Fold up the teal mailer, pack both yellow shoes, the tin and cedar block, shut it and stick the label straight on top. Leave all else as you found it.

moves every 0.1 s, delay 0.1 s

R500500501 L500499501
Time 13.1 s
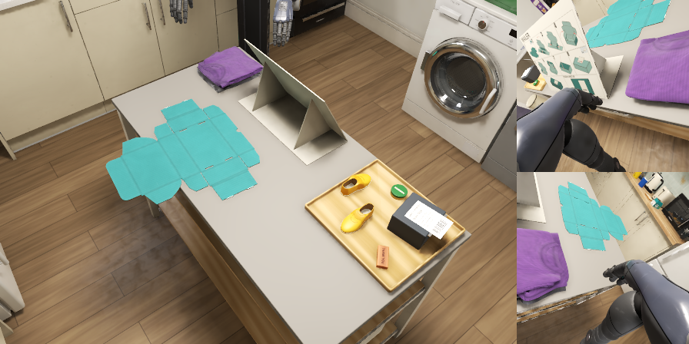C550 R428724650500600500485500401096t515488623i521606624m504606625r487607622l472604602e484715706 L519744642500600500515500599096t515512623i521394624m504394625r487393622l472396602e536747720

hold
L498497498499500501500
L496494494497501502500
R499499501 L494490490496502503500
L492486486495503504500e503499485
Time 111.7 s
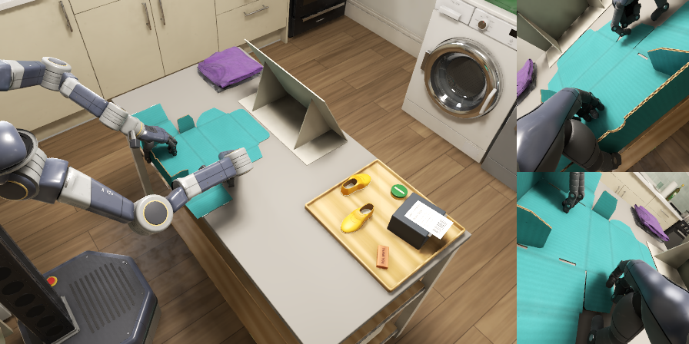C550 R473777479498600506473493596030t516516607i516578608m506544574r490540566l478539560e433715398 L415772499496600497411495454070t515495624i520406626m504415625r488413622l472412609e332715538

R496504506t499500500
R495504507
R495504506501500501500 Lt500499500
R495503506502500502500 Lt500498500
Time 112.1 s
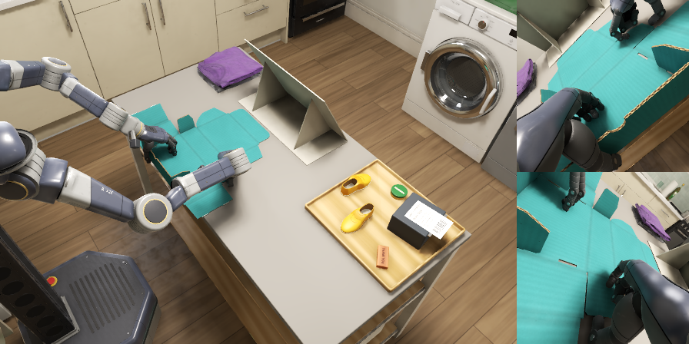C550 R472777481499600506473494596031t515516607i516578608m506544574r490540566l478539560e433716398 L415772499496600497411495454071t515496624i520406626m504414625r488413622l472412609e332715538

R496501505504500503500t501501500 Lt500497500i501501500m500501500r500502500l500501500
R496499504507500505500
R497497504508500506500t502502499
R497495503508500507500 Lt500499500
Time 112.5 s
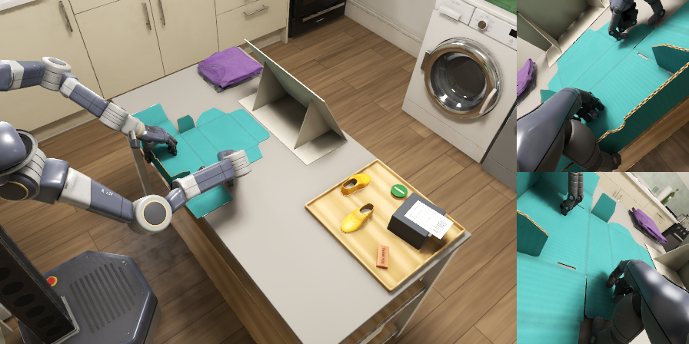C550 R472777482494599513473486595032t514514608i516578608m506544574r490540566l478539560e432717398 L415772499496600497412495454069t515495624i520407625m503415624r488415622l472414609e332715538

R497493503509500507500t503503498e499501500 Li501500500
R497492503511500508500e500500501
R497491504512500509500t504504498
R496489504512500509500 Lt500500501
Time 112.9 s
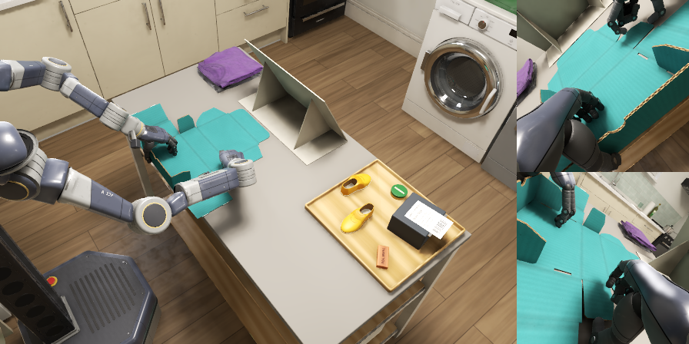C550 R472774482484595527476470592032t514515607i516578608m506544574r490540566l478539560e432717399 L415772499496600497412495454069t515495624i520407625m503415624r488415622l472414609e331715538

R495488506511500508500t504504498
R493487508509499506500 Lm501500501
R491487512505499504500
R488490516t504502499 Lt501497500
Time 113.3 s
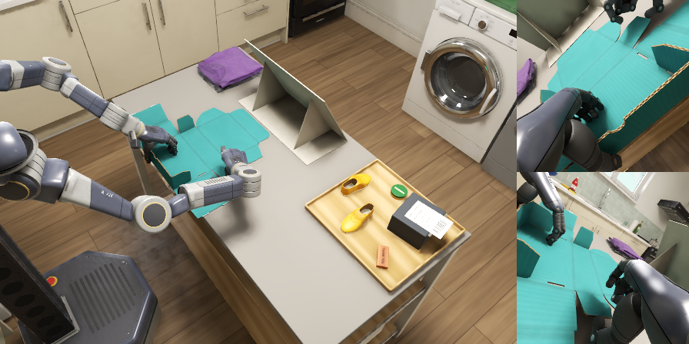C550 R471768483476589539478455587029t515517606i516578608m506544574r490540566l478539560e432717400 L415772499496600497412495453072t514497624i520406625m503415624r488415622l472414609e331715538

R485494520499500500500 Lt501495500i501501501
R482498523496500498500t503499500 Lt501494500i501502501m500501501
R480503525495500498500t502497501 Lt500496500
R480508525496500498500t501495502 Lt500499500i501502501
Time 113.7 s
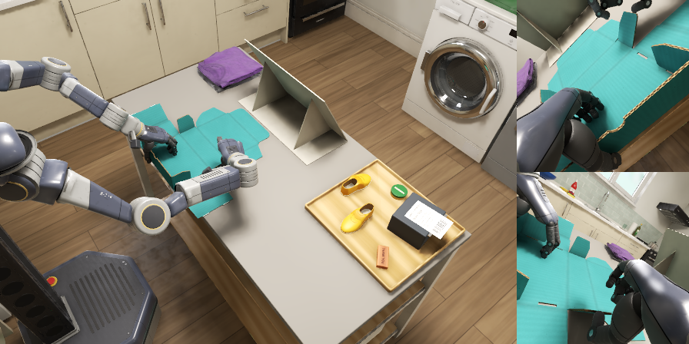C550 R467761489478590537478459588025t518521605i516578608m506544574r490540566l478539560e431718399 L415772499496600497412495453069t515493624i520406625m504414624r488415622l472414609e332715538

R483506524498501499500t500495501 Li501501501
R487500520498501498500t499497501
R487504517498500498500t498498500e501498506 Lt499500500
R488507517498500498500t498499500e501498507 Lm500500501
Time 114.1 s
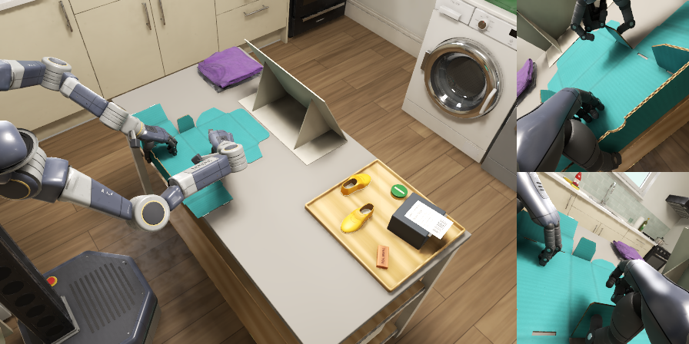C550 R460764498480593532477464590031t518515607i516578608m506544574r490540566l478539560e430719402 L415772499496600497411495454069t516494624i520406625m504415624r488415622l472414609e332715538

R490511516497500498500t498500500 Li501500500
R490514514497500498500
R492516512497500498500
R493518510498500498500
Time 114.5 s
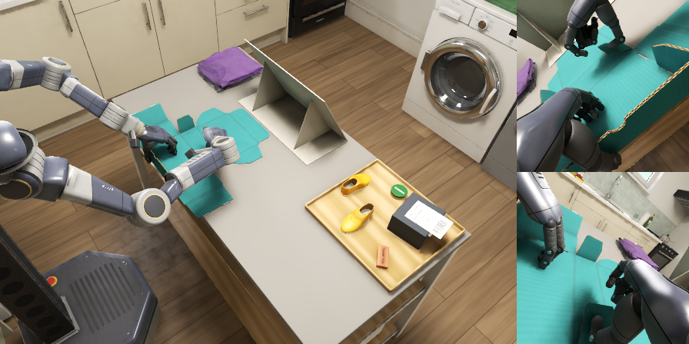C550 R455769504483594528475468592031t516515607i516578608m506544574r490540566l478539560e429719407 L415772499496600497411495454070t515495624i520406625m504415624r488415622l472414609e332715538

R495514507499500499500t499501499
R498507503
hold
R500504501500500500500
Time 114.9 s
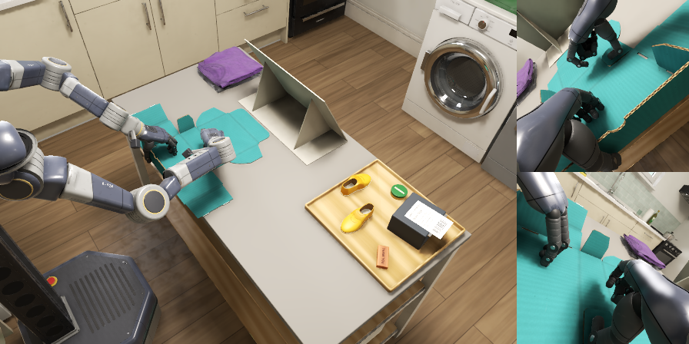C550 R454773506484595526475471592030t515516607i516578608m506544574r490540566l478539560e429719408 L415772499496600497412495454070t515495624i520406625m504415624r488415622l472414609e332715538

Rt500499501i500501501
R502493498501500498500t500492510i499509513
R505477493503501495500t499486517i499513517
R510466485501499494500t500487516
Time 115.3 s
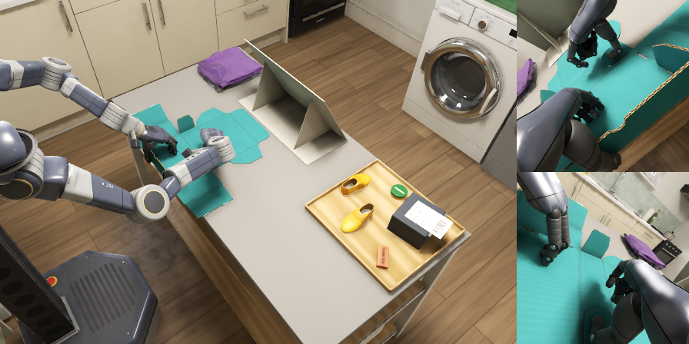C550 R454771506487596527474471592037t516512613i515584616m506544574r490540566l478539560e429720404 L415772499496600497411495454070t515495624i520406625m504415624r488415622l472414609e332715538

R513467478497496495500t498494508e513486482
R515473477494496499500t501499502e515481489
R514480479492500505500e513482495
R513487482491507512500e509486497
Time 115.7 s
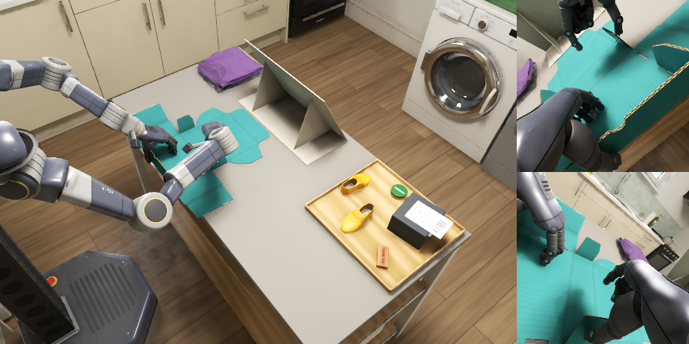C550 R460757497490597522470476592050t515503625i515591625m506544574r490540566l478539560e435713399 L415772499496600497412495454070t515495624i520406625m504415624r488415622l472414609e332715538

R511492485492514518500t499499499e506491498
R510495486493518522500
R510496486493519523500
R511497486492518522500
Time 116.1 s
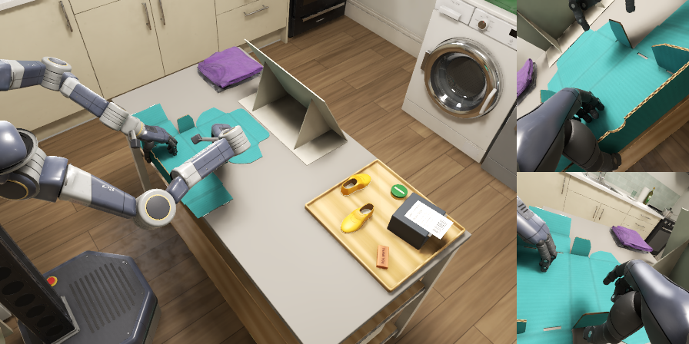C550 R464754489467593515497483599050t515502624i515591625m506544574r490540566l478539560e436711397 L415772499496600497412495454070t515495624i520406625m504415624r488415622l472414609e332715538

R510496487492518522500
R509497487493518522500
R509498486493518521500
R509497485492518521500e502497491
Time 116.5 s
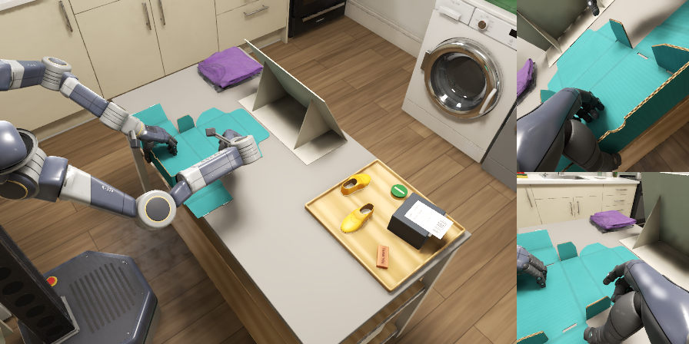C550 R467752483442580517527499596051t514502624i515591625m506544574r490540566l478539560e437710396 L415772499496600497412495454070t515495624i520406625m504415624r488415622l472414609e332715538

R509497485492519522500e502497490
R507503493495521520500e496505490
R505512505499524515500e489516488
R502518513502526512500
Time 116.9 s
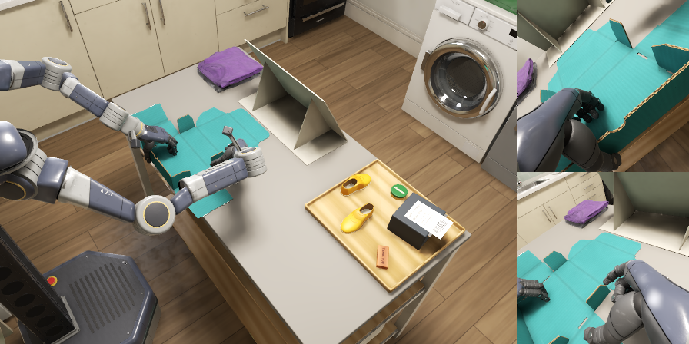C550 R470751480428562531552519583051t514502624i515591625m506544574r490540566l478539560e435712391 L415772499496600497412495454070t515495624i520406625m504415624r488415622l472414609e332715538

R501520516503527511500
R498521516502523509500
R494522514501517506500
R491524512501510503500
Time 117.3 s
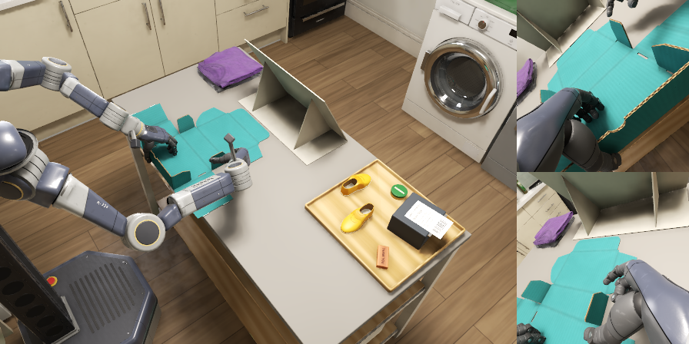C550 R470760487436550558575526561051t514502624i515591625m506544574r490540566l478539560e427722387 L415772499496600497412495454070t515495624i520406625m504415624r488415622l472414609e332715538

R488526510
R487518505501501501500
R487505497502501502500e491507491
R488493492506502504500
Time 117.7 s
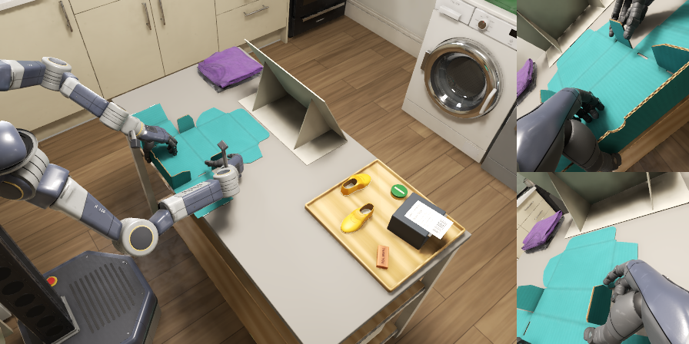C550 R465768490438547563578527556051t514502624i515591625m506544574r490540566l478539560e422727387 L415772499496600497412495454070t515495624i520406625m504415624r488415622l472414609e332715538

R489486491511504508500
R487484491514504510500i500497501
R484485491514504510500i500494501
R482488489513504510500i500492501
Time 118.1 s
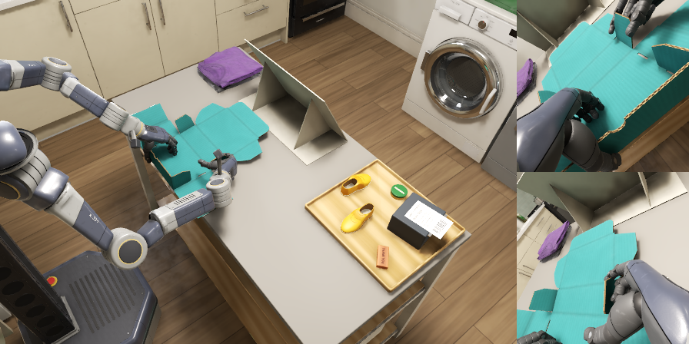C550 R460761487438529573578527556054t514502624i515598624m506544574r490540566l478539560e412734382 L415772499496600497412495454070t515495624i520407625m504415624r488415622l472414609e332715538

R480490487512504509500i500490502
R478494487510503506500i499489502
R477499487508501502500i498488502e467514496
R478505487508500498500i497489501e469511499
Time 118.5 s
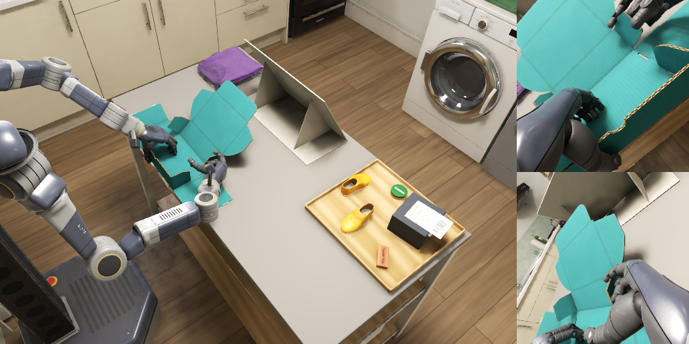C550 R452756481440510580579525556052t514502624i517595625m506544574r490540566l478539560e398741380 L415772499496600497411495454070t515495624i520407625m504415624r488415622l472414609e332715538

R480509488507500495500i497490500
R483512491507499494500
R486513493506499493500i496496500
R491513496505499492500
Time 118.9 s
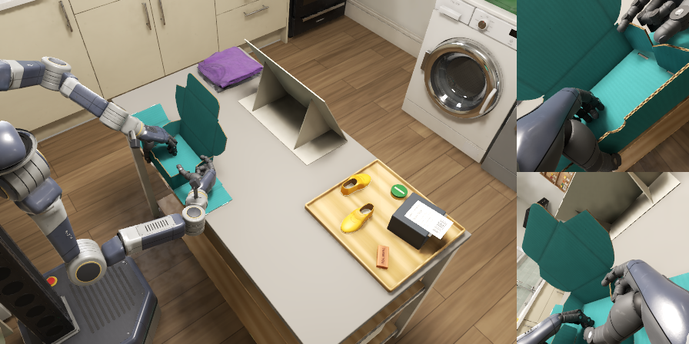C550 R445758477441505581581511558048t515502624i517586626m506544574r490540566l478539560e386744382 L415772499496600497411495454070t515495624i520406625m504415624r488415622l472414609e332715538

R497513498505499493500i496501500
R500511500503500495500i496502499
R500509501501500498500i496504499
Ri496505499
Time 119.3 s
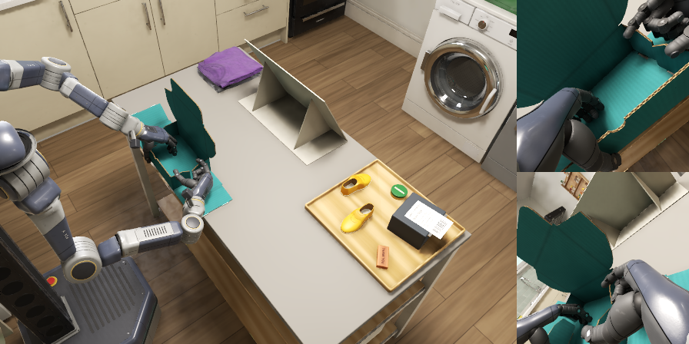C550 R443760475442505581581499558047t520502624i516585626m506544574r490540566l478539560e386744383 L415772499496600497411495454070t515495624i520406625m504414624r488415622l472414609e332715538

Ri496506499
Rt493499500i496506498
Ri496506498
Rt492499500i496506498
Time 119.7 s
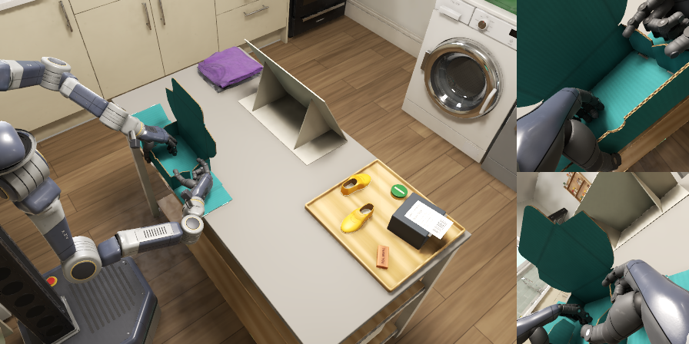C550 R443760475442505581581498558048t520503624i515588626m506544574r490540566l478539560e386744383 L415772499496600497411495454070t515495624i520406625m504414624r488415622l472414609e332715538

Rt491499500i496506499
Rt490498500
Ri495504499
Rt489499499
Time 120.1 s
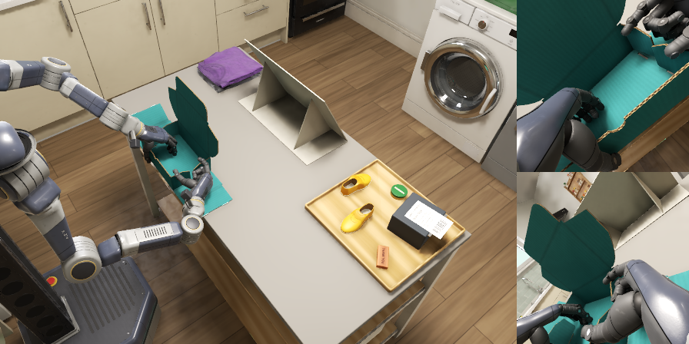C550 R443760475442505581581498558051t519502625i516593625m506544574r490540566l478539560e386744383 L415772499496600497411495454070t515495624i520406625m504414624r488415622l472414609e332715538

Rt491497499i496500500
R500510502498500502500t496503500i499494501m500500499r500500499l501500499 L493508498t500495501i500503501m500502501
R500510502497500503500t497508500i500488501m500500497r500500497l501500497 L486491493t501484500i500508501m500505500
R499510502496500504500t497511500i499487500 L481472490t502472497i500517501m500511500r500501500l500501500e501490507
